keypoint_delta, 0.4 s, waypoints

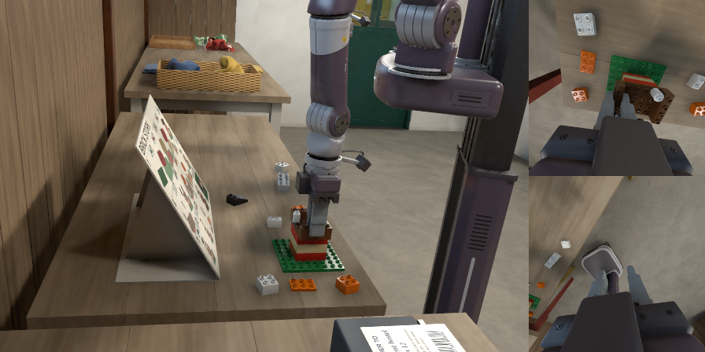R 249 202 1656, 0 100 0, 54 0 84, 37. L 132 437 895, 0 100 0, -17 0 99, 14. Base. Camera 525, 2 35 94, 100 -7 0

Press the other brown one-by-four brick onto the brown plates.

R500499500 L501502500497499510501499490 B500500500
